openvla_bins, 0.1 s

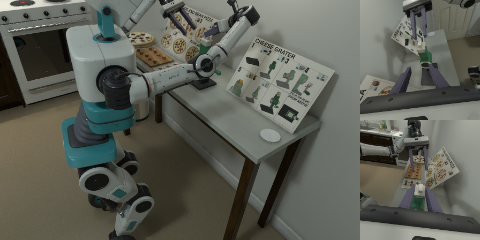R 143 -408 1281, -50 -2 87, 83 -31 47, 35. L 48 -463 1395, 62 79 0, -70 55 -47, 60. Base. Camera 737, 5 -79 -61

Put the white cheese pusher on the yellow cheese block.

123 128 117 129 129 129 69 128 128 128 128 128 128 120 128 128 128
